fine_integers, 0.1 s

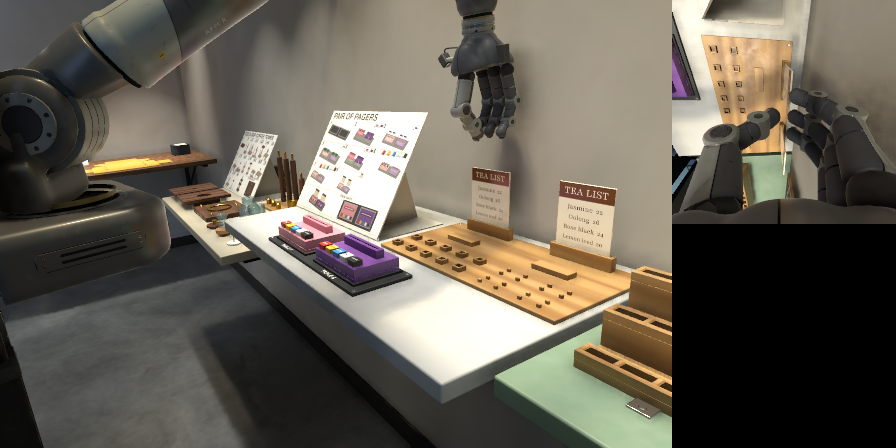R 779 -156 227, 10 -2 -99, 98 -19 10, 9, tips 0 -17 174, 30 15 177, 0 15 177, -30 15 177. Base. Camera -45 -681 327, 61 74 -29, 76 -65 -7
77873,-15633,22658,23663,19424,980,891,0,-1724,17366,3034,1499,17686,0,1497,17664,-3035,1507,17658,0,0,0

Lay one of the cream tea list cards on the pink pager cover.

79413,-16005,19473,23653,19393,1050,1693,0,-2165,17627,3034,1891,17825,0,1873,17837,-3034,1939,17837,2,0,1
